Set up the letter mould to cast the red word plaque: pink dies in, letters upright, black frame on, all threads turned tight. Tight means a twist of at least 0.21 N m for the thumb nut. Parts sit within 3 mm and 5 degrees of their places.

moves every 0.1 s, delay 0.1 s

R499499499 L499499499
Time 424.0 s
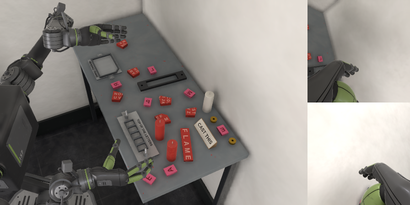C550 R486702371554500584584504446096t515488623i521606624m504606625r487607622l472604602e420756294 L470674475597495477477460411096t515512623i521394624m504394625r487393622l472396602e404701526

Lm500502500
Li498500500m500519499r500511501l500502501
Li496500500m500544485r500542494l502524507
Li495500500m502555462r502564467l506554496
Lm502542456r503551448l507561468
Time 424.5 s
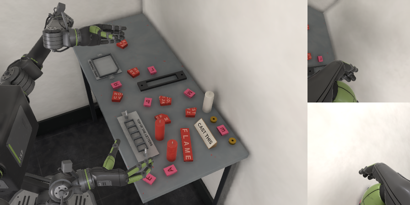C550 R486702371554500584584504446096t515488623i521606624m504606625r487607622l472604602e420756294 L470674475597495477477460411080t515512623i517394624m504438610r488437614l474422609e404701526

Li498500500m502518468r502524456l504538454
Lr501504479l502512463
Lm500501494l500500483
Lm500500496r500499495l501500494
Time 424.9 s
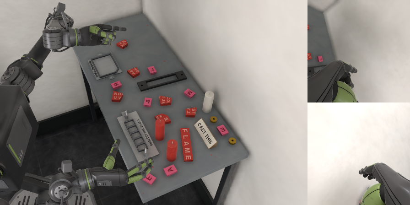C550 R486702371554500584584504446096t515488623i521606624m504606625r487607622l472604602e420756294 L470674475597495477477460411071t515512623i516395624m506456577r490461571l479461562e404701526

Rm500498500
Ri498500500m500481499r500489501l500498501 Lr500500498
Ri496500500m500456485r500458494l502476507 Lr500500499
Ri495500500m502445462r502437467l506446496
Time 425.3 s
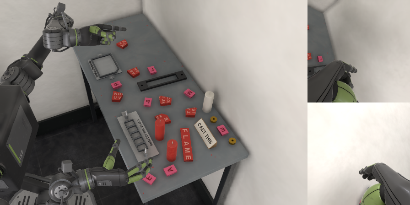C550 R486702371554500584584504446096t515488623i520606624m504594625r487600622l472602603e420756294 L470674475597495477477460411072t515512623i516394624m506456575r490460567l479461559e404701526

Rm502458456r503449447l507439468
Ri498500500m502482468r502476456l505461455
Rr501496479l501489465
Rm500499494l500501483
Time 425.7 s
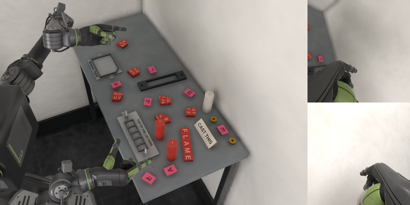C550 R486702371554500584584504446071t515488623i516604624m506544580r490540572l479538570e420756294 L470674475597495477477460411072t515512623i516394624m506456575r490460567l479461559e404701526

Rm500500496r500500498
R500500500r500501496l501500497
R500500501498499500500
R500502504495498500500r500500498
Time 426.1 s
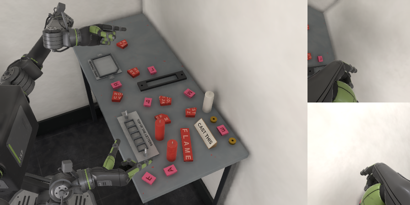C550 R486703371554500584584503446072t515488623i516605624m506544575r490540568l479539560e420756294 L470674475597495477477460411072t515512623i516394624m506456575r490460567l479461559e404701526

R500503506492498499500r500500499
R500505507489497499500e503495499
R500507509486495499500e503493498
R500509510483494498500e504491497
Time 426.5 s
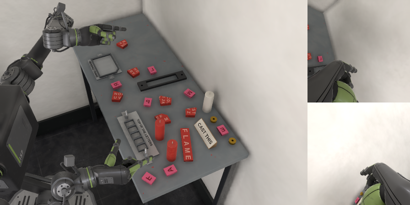C550 R486706375549514586587494451072t515488623i516605624m506544575r490540566l479539560e421753293 L470674475597495477477460411072t515512623i516394624m506456575r490460567l479461559e404701526

R500510511481493498500e505488496
R500512511478491498500e505486496
R500513510476490497500e505485495
R499514509475489496500e504484494
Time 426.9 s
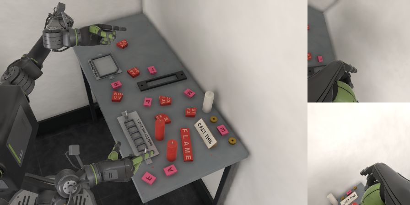C550 R486711379541536584591479465072t515488623i516605624m506544575r490540566l479539560e423749292 L470674475597495477477460411072t515512623i516394624m506456575r490460567l479461559e404701526

R499515507474488495500e504482494
R499515505472487494500e504481494
R498516502472486494500 L499499500
R498515499473485494500
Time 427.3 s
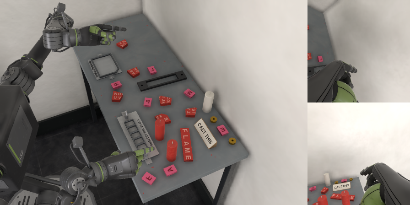C550 R486720382531565570593463494072t515488623i516605624m506544575r490540566l479539560e425742290 L470674475597495477477460411072t515512623i516394624m506456575r490460567l479461559e404701526

R498514497473484494500
R499512494474483493500e500479493
R500511491474482492500e498476491
R500509489476482492500e498477493
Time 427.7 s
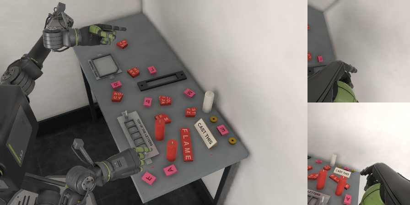C550 R485727379524586546585459532072t515488623i516605624m506544575r490540566l479539560e425733287 L470674475597495477477460411072t515512623i516394624m506456575r490460567l479461559e403701526

R500506488478482492500e498480494
R500504487479482491500e496480493
R501502485481482491500e496480495
R502500484483482492500e495483494
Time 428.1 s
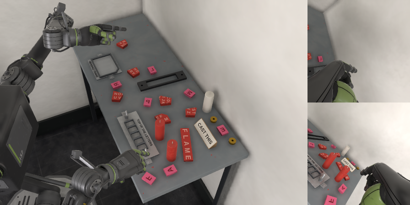C550 R486730373526594522567466566072t515488623i516605624m506544575r490540566l479539560e424724284 L470674475597495477477460411072t515512623i516394624m506456575r490460567l479461559e403701526

R502499485485483492500e495484495 Le501502500
R502497485487484491500e495485495
R503495485489486492500e494486495 Le500499500
R503495486490487492500e494488496
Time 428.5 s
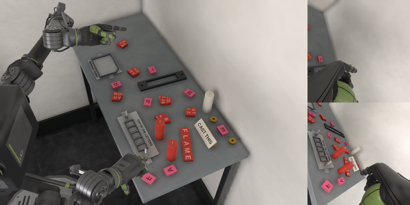C550 R487730366534594509545475586072t515488623i516605624m506544575r490540566l479539560e422716282 L470674475597495477477460411072t515512623i516394624m506456575r490460567l479461559e404701526

R503493487491487492500e494488496
R502493488493488493500e494491496
R502493490495490494500e495492497
R502494491495492494500e495493497
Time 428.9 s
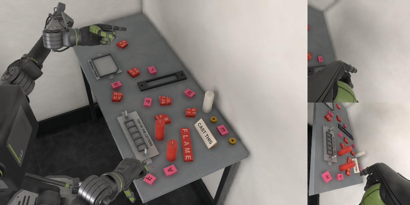C550 R489727360543590505526482595072t515488623i516605624m506544575r490540566l479539560e419712280 L470674475597495477477460411072t515512623i516394624m506456575r490460567l479461559e404701526

R502495493496494495500e496493498
R501495494497495496500e496494498
R501496495498496497500e497498498
R500497497499498498500e498498499
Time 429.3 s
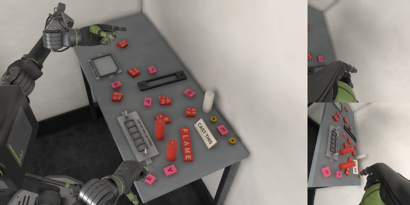C550 R491725357549587505516486598072t515488623i516605624m506544575r490540566l479539560e417709279 L470674475597495477477460411072t515512623i516394624m506456575r490460567l479461559e404701526

R500498499500499499500
R499499500
hold
hold
hold
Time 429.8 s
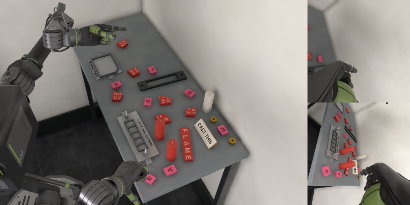C550 R491725357550587505514486598072t515488623i516605624m506544575r490540566l479539560e417708279 L470674475597495477477460411072t515512623i516394624m506456575r490460567l479461559e404701526

hold
hold
R499498500
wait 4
L501500498499501500500
L503503495497503501500
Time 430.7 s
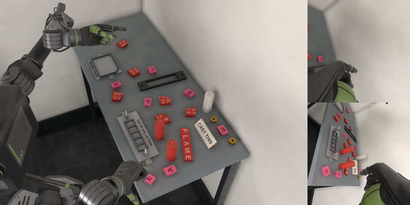C550 R491725357550587505514486598072t515488623i516605624m506544575r490540566l479539560e417708279 L470674475597495477477460411072t515512623i516394624m506456575r490460567l479461559e404701526

L505505492495505503500e499499500
L507507489493506504500e499497500
L508509485490507504500e500497500
L509512482487509505500e501500499
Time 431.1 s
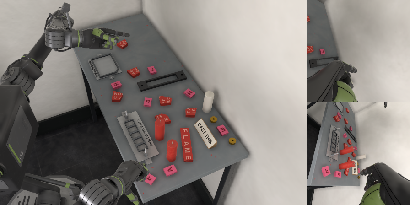C550 R491725357550587505514486598072t515488623i516605624m506544575r490540566l479539560e417708279 L473677470595497470472451417072t515512623i516394624m506456575r490460567l479461559e404701526

L509514479485510507500e501501500
L509515476482511509500e501500500
L508515473478512510500e501501500
L507515471475512511500e500500500
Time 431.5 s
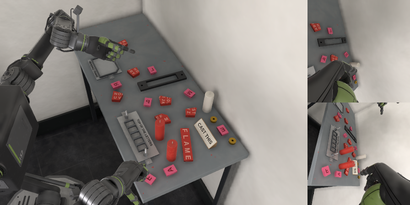C550 R491725357550587505514486598072t515488623i516605624m506544575r490540566l479539560e417708279 L478684458589498454468426441072t515512623i516394624m506456575r490460567l479461559e405701526

L505515469471511513500e500499499
L502512468468510515500e501500499
L501509467464509518500e502501499
L500504467461508520500e501499499
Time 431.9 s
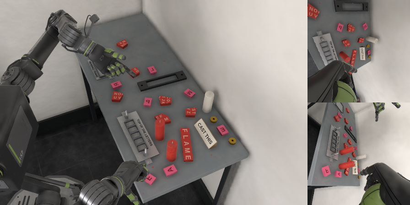C550 R491725357550587505514486598072t515488623i516605624m506544575r490540566l479539560e417708279 L479690446583493444479404480072t515512623i515394624m506456575r490460567l479461559e405700526

L500498468458506522500e502499499
R498499500 L501491471455503524500e502499499
L503485476452501527500e502500499
L507478483450500528500e502501499
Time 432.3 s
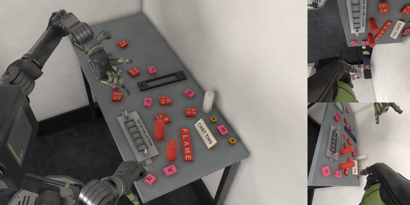C550 R491725357550587505514486598072t515488623i516605624m506544575r490540566l479539560e417708279 L480688433583486446513411543072t515512623i515394624m506456575r490460567l479461559e406700525

L513472491448497530500e502500499
L520469500446495531500e502500499
L526468510445493532500e502500499
L533469522444491532500e502500499
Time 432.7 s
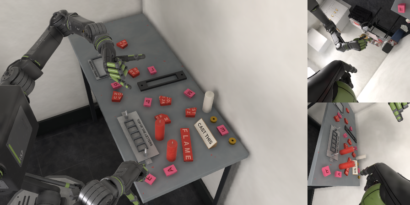C550 R491725357550587505514486598072t515488623i516605624m506544575r490540566l479539560e417708279 L488676431592490461536481591072t515512623i515394624m506456575r490460567l479461559e407700524

L539473533443490531500e503502499
R499499500 L544479544442487530500
L547488555443485529500
L547497565443483527500e504501498
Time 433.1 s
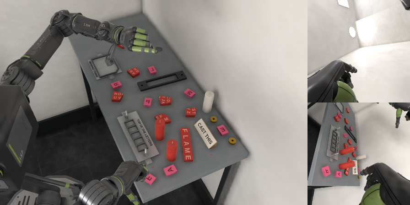C550 R491725357550587505514486598072t515488623i516605624m506544575r490540566l479539560e417708279 L509666451597514479503577564072t515512623i515394624m506456575r490460566l479461559e408700524

L544510573443480525500e502500499
L538521577444477522500e502500499
L531531580446474520500e502500499
L521538579450472517500e503499498
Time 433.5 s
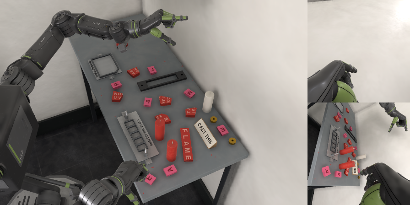C550 R491725357550587505514486598072t515488623i516605624m506544575r490540566l479539560e417708279 L527676484593535489464591481072t515512623i515394624m506456575r490460566l479461559e409700523

L510541573456471514500e503499498
L501542566461470513500e503499498
L492539555467471511500e505498497
L486536544473472510500e505499497
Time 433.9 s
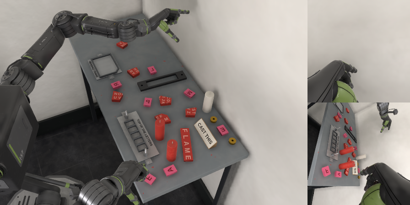C550 R491725357550587505514486598072t515488623i516605624m506544575r490540566l479539560e417708279 L529693511588548500468558425072t515512623i515394624m506456575r490460566l479461559e410700523

L481533535477474510500e507499496
L478530528480475510500
L476527521483477510500
L475525516485479511500
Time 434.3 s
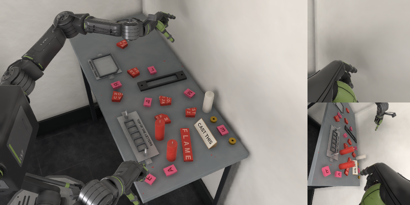C550 R491725357550587505514486598072t515488623i516605624m506544575r490540566l479539560e417708279 L519710527575564515500522402072t515512623i515394624m506456575r490460566l479461559e412700522

L476522511487481510500
L476519507489483509500
L477516504490485509500
L479513503492487508500
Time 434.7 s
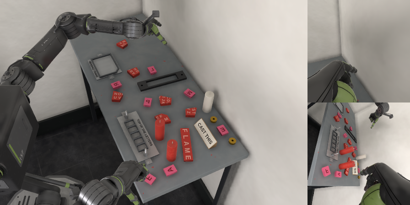C550 R491725357550587505514486598072t515488623i516605624m506544575r490540566l479539560e417708279 L508719531561577519524506403072t515512623i515394624m506456575r490460566l479461559e414700521

L481511501494489507500
L484509500494491507500
L487506499495493506500
L490503499497495504500
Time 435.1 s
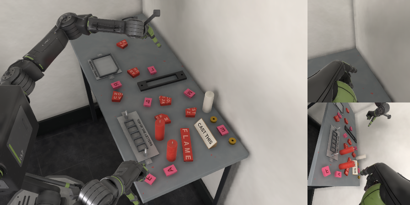C550 R491725357550587505514486598072t515488623i516605624m506544575r490540566l479539560e417708279 L502724532551584520536501407072t515512623i515394624m506456575r490460566l479461559e415700520

L494501499499497502500
L497500500
hold
hold
hold
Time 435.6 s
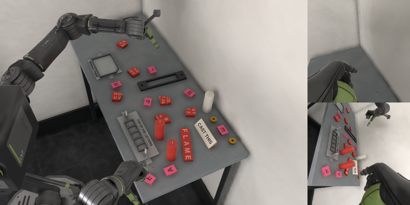C550 R491725357550587505514486598072t515488623i516605624m506544575r490540566l479539560e417708279 L500725532547586521539500408072t515512623i515394624m506456575r490460566l479461559e415700520

hold
hold
L498497499
hold
L498498499
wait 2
L498506499t500495501i500505501
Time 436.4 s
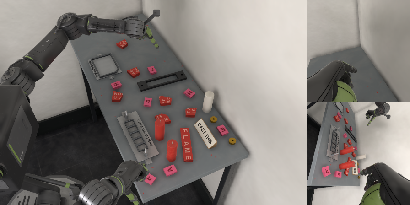C550 R491725357550587505514486598072t515488623i516605624m506544575r490540566l479539560e417708279 L499725532547586521539500408072t515512623i515394624m506456575r490460566l479461559e415700520

L497516498t500488501i500511501e498502502
L498526498t500487501i500513501
L498532498500499500500t500487500i500514500
L498540499t500491500i500503500
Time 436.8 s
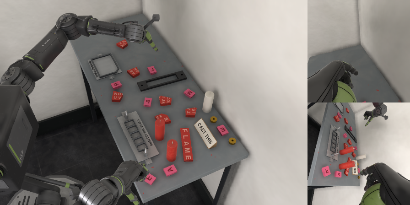C550 R491725357550587505514486598072t515488623i516605624m506544575r490540566l479539560e417708279 L499733531548586521539500408053t515500624i516407625m506456575r490460566l479461559e414703521

L499544499t500493500i500508500m500500499r500500499
L499544500t500495500i500505500
L499542499t500492500i500509500e500511501
L498536499t500499500i500501500
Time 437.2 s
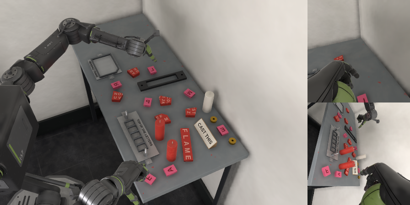C550 R491725357550587505514486598072t515488623i516605624m506544575r490540566l479539560e417708279 L499753531547586521540501408040t515491624i516416625m506456574r490460566l479461559e415710522

L499529499499500500500m500500501
L499523500t500502500
L499516500
L499508499
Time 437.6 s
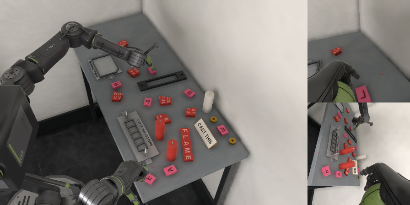C550 R491725357550587505514486598072t515488623i516605624m506544575r490540566l479539560e417708279 L499765531547586521540500408039t515490624i516416625m506456574r490460566l479461559e415713522

hold
L499499499
hold
L499500500
L500504500500501500500
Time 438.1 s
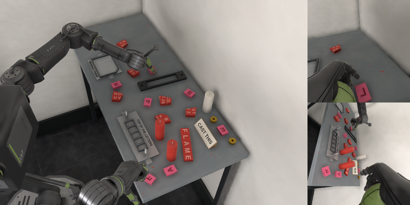C550 R491725357550587505514486598072t515488623i516605624m506544575r490540566l479539560e417708279 L499767531547586520540500408039t515490624i516416625m506456575r490460566l479461559e416713522

L500510500500502500500
L500512500
L499511500
L499508500
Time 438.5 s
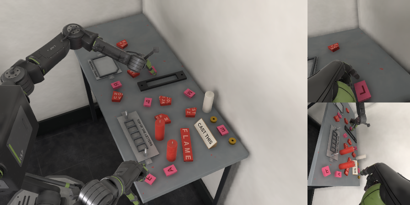C550 R491725357550587505514486598072t515488623i516605624m506544575r490540566l479539560e417708279 L499772531547586519539500408039t515490624i516416625m506456575r490460566l479461559e416715522

L499504500
hold
hold
L499499499t500494500i500506500
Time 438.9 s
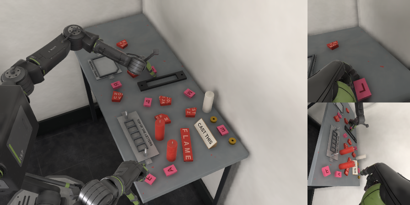C550 R491725357550587505514486598072t515488623i516605624m506544575r490540566l479539560e417708279 L499774531547586519538500408039t515490624i516416625m506456575r490460566l479461559e416716521

Lt500488500i500512500
Lt500488500i500512500
Lt500490500i500511500
Lt500499499i500503499m500500499
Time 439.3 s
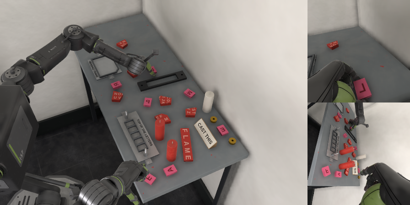C550 R491725357550587505514486598072t515488623i516605624m506544575r490540566l479539560e417708279 L499774531547586519538500408025t515481625i515425626m506456575r490460566l479461559e416716521

Lt501490498i501511498m500500497r500500498l500499498
Lt501481496i502519495r500500497l500500497
Lt502479495i502520495m500500497r500500497l501500497
Lt502476494i503523494m500500497r500500497l501499497
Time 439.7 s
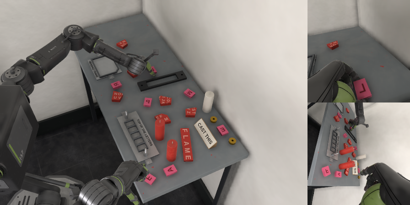C550 R491725357550587505514486598072t515488623i516605624m506544575r490540566l479539560e417708279 L499774531547586519538500408024t515481624i515427625m506456572r490460564l479461557e416716521

L499497500m500500497r500500497l501499498
L499495500m500500497r500500497l500500498
L499493500m500500497r500500497l500500498
L499492499
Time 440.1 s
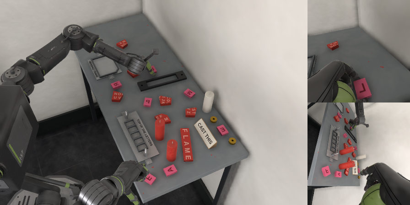C550 R491725357550587505514486598072t515488623i516605624m506544575r490540566l479539560e417708279 L499773531547586519539500408023t515480624i516427625m506456568r490460560l479460554e416716522

L499494499m500500497r500499497l500499498
hold
Lm500500497
hold
L500496499m500499498r499499499l500499499
